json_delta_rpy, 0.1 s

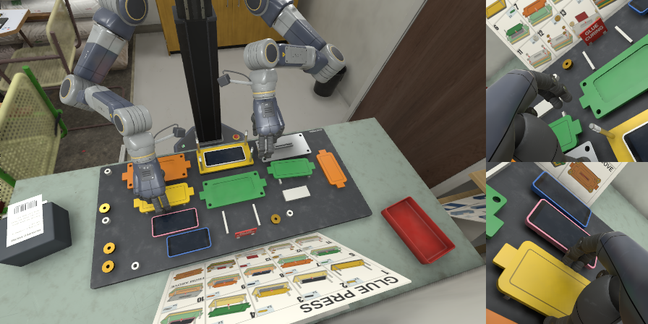R 560 -207 32, 2 0 -100, 100 1 2, 63, tips 15 8 124, 24 86 125, 6 86 125, -10 40 64, -21 40 58. L 499 96 127, 2 0 -100, -100 1 -2, 70, tips 15 -5 124, 24 -90 125, 6 -89 125, -10 -40 66, -22 -39 59. Base. Camera 870 -79 654, -51 18 -84, 25 97 5

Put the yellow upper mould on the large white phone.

{"right": {"position": {"x": 0.0, "y": 0.0, "z": 7.7}, "grip": 0.50, "middle": {"middle_x": 0.0, "middle_y": -0.9, "middle_z": -0.1}, "ring": {"ring_x": 0.1, "ring_y": 0.3, "ring_z": -1.9}, "little": {"little_x": 0.8, "little_y": 0.1, "little_z": -1.2}}, "left": {"position": {"x": 7.9, "y": 21.5, "z": -0.5}}}
